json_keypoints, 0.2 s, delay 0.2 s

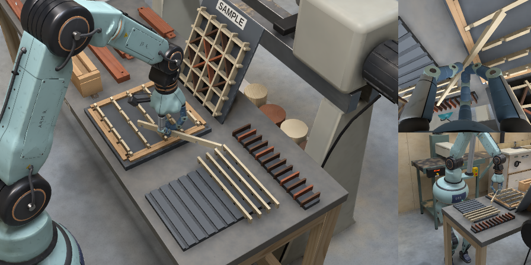R 408 107 97, 1 -1 -100, 82 57 0, 2, tips 0 -12 145, 5 5 144, -5 5 143. Base. Camera -65 -781 1092, 38 59 -71, 84 -55 -1
{"arm": {"points": [407.2, 108.4, 217.4, 399.3, 101.0, 97.4, 416.9, 113.4, 97.4], "thumb": [0.0, -11.6, 145.1], "index": [5.1, 5.4, 143.6], "middle": [-4.9, 5.4, 143.4]}, "base": [0.0, 0.0, 0.000]}

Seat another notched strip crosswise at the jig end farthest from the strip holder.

{"arm": {"points": [398.9, 196.1, 217.1, 387.6, 178.7, 97.0, 413.0, 212.7, 97.1], "thumb": [0.0, 11.9, 129.2], "index": [-19.8, -11.8, 120.7], "middle": [19.9, -11.5, 121.4]}, "base": [-0.1, -0.2, 0.000]}
